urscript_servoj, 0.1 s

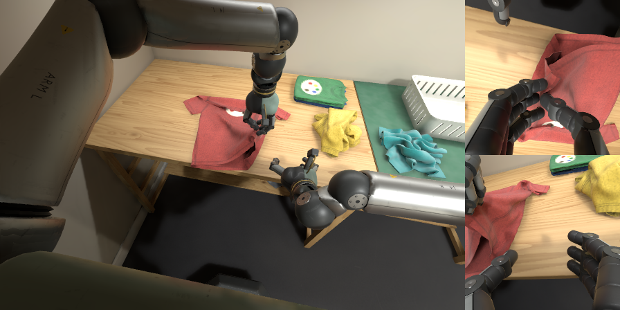R joints 69 44 -96 134 -45 -82 -123, 516 -103 87, 85 9 -52, 2 -99 -15, 68, tips 0 -44 144, 23 43 147, 0 42 146, -23 42 146. L joints 110 4 -113 75 -73 19 76, 610 12 141, 10 1 -99, -10 100 0, 0, tips 0 5 143, 23 -3 144, 0 -11 147, -23 -2 144. Torso joints 661. Base. Head 10 52. Camera 129 11 600, 60 11 -79, 17 -99 0
servoj([1.2064, 0.7659, -1.6790, 2.3450, -0.7914, -1.4329, -2.1526]) # right
rq_move(118) # right
set_thumb([0.000, -0.044, 0.144]) # right
set_index([0.023, 0.043, 0.147]) # right
set_middle([0.000, 0.042, 0.146]) # right
set_ring([-0.023, 0.042, 0.146]) # right
servoj([1.9151, 0.0766, -1.9730, 1.3082, -1.2724, 0.3232, 1.3286]) # left
rq_move(255) # left
set_thumb([0.000, 0.005, 0.143]) # left
set_index([0.023, -0.003, 0.144]) # left
set_middle([0.000, -0.011, 0.147]) # left
set_ring([-0.023, -0.002, 0.144]) # left
set_torso([0.661])
set_base([0.000, 0.000, 0.0000])
set_head([0.1729, 0.9062])

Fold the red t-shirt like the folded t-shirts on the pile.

servoj([1.1521, 0.7097, -1.6599, 2.3301, -0.7462, -1.5069, -2.2284]) # right
rq_move(117) # right
servoj([1.9633, 0.1106, -1.9919, 1.3748, -1.2500, 0.3290, 1.3570]) # left
set_thumb([0.000, -0.001, 0.140]) # left
set_index([0.023, -0.002, 0.144]) # left
set_middle([0.000, -0.003, 0.144]) # left
set_base([0.000, 0.000, 0.0003])
